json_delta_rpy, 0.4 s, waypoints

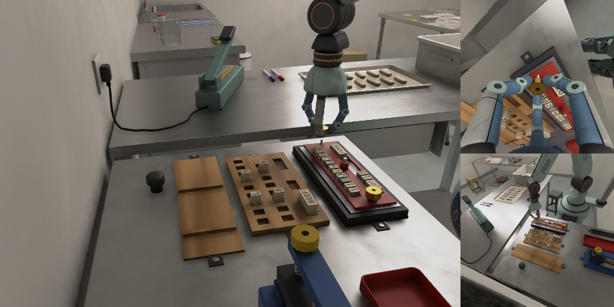R 297 -246 65, 0 1 -100, -52 85 1, 21, tips 0 -18 146, 16 9 146, -16 10 146. Base. Camera 560 527 420, -6 -89 -46, -100 8 -3

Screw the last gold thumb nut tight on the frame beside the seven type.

{"arm": {"position": {"x": -0.8, "y": 1.3, "z": -7.6}, "grip": 0.04, "thumb": {"thumb_x": 0.0, "thumb_y": 8.5, "thumb_z": -4.0}, "index": {"index_x": -11.4, "index_y": -7.7, "index_z": -6.1}, "middle": {"middle_x": 9.9, "middle_y": -4.2, "middle_z": -4.9}}}
